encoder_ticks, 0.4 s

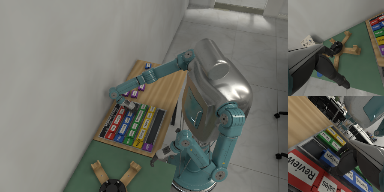R joints 58 21 -49 30 75 -104 -142, 454 -286 27, -3 2 -100, -81 59 4, 29, tips 15 17 124, 15 76 125, 7 45 62. L joints 20 27 -10 140 22 -110 29, 401 238 227, 0 0 -100, -100 0 0, 96, tips 15 12 123, 21 -106 124, 4 -106 125. Torso joints 374. Base. Camera 655 804 1450, -18 -64 -75, -96 29 -2
2709,2286,1492,2389,2903,864,431,29,15,17,124,15,76,125,7,45,62,2271,2354,1931,3638,2294,794,2373,96,15,12,123,21,-106,124,4,-106,125,374,0,0,2048

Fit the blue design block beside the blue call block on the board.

2709,2286,1493,2387,2904,863,430,29,15,16,124,15,77,125,7,45,62,2272,2354,1931,3638,2295,793,2373,96,15,12,123,21,-106,124,4,-106,125,374,0,0,2048
